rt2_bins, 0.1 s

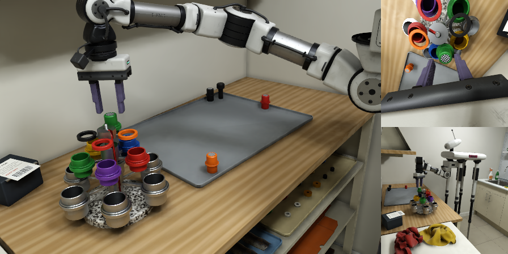R 696 410 242, 0 0 -100, 80 60 0, 42. Base. Camera 9 853 541, 63 -65 -41, -73 -68 -5

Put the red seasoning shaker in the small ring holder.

0 129 115 129 128 128 128 157 128 128 128
